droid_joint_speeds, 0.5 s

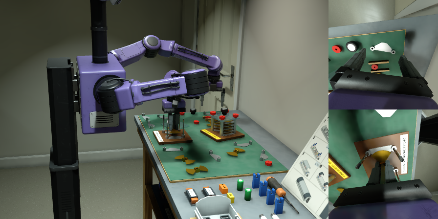R joints 103 20 77 114 -55 -92 31, 362 10 64, 0 0 -100, -100 2 0, 15. L joints 112 24 38 55 -22 -85 -70, 649 296 71, 0 0 -100, 95 -31 0, 94. Torso joints 733. Base. Camera -81 -1603 673, 23 93 -30, 97 -24 2

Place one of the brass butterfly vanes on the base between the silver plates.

[-0.02, -0.01, -0.03, -0.01, -0.04, 0.03, -0.01, 0.68, 0.00, 0.00, 0.00, 0.00, 0.00, 0.00, 0.00, 0.00, 0.000, 0.000, 0.000, 0.000]
